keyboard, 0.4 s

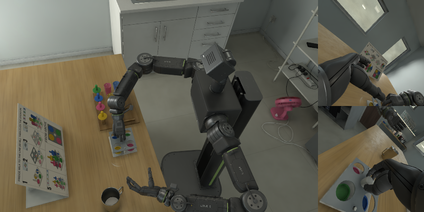R -107 1180 745, 0 100 -1, 21 -1 -98, 17, tips 12 24 104, 20 53 105, 5 53 105, -9 36 47, -18 35 42. L -5 1030 465, -46 0 89, 89 0 46, 81, tips 13 10 103, 18 -89 104, 3 -90 105, -11 -90 102, -24 -88 86. Base. Camera 1260, 6 77 63, 100 -8 0

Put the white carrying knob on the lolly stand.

R> f2 e27 x15 thumb 0 6 -2 index -1 -3 -1 middle 1 -2 0
